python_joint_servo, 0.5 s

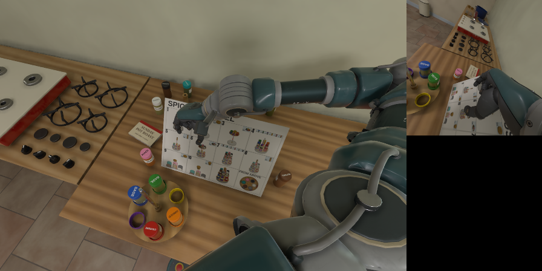R joints 69 77 -86 135 -123 46 -138, 404 -145 261, -6 14 -99, 88 47 1, 36, tips 15 11 124, 15 82 126, 6 44 74, -10 40 66, -21 39 59. Torso joints 816. Base. Head -29 57. Camera 113 -38 743, 47 -26 -84, -48 -88 0
arm.servo_j([1.204, 1.343, -1.506, 2.358, -2.140, 0.804, -2.406])
arm.gripper.move(0.036)
arm.move_thumb(0.015, 0.011, 0.124)
arm.move_index(0.015, 0.082, 0.126)
arm.move_middle(0.006, 0.044, 0.074)
arm.move_ring(-0.010, 0.040, 0.066)
arm.move_little(-0.021, 0.039, 0.059)
torso.move(0.816)
base.move(0.000, 0.000, 0.000)
head.move(-0.500, 1.001)

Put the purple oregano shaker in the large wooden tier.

arm.servo_j([1.256, 1.588, -1.408, 2.282, -1.941, 0.836, -2.494])
arm.move_thumb(0.015, 0.012, 0.124)
arm.move_little(-0.022, 0.040, 0.059)
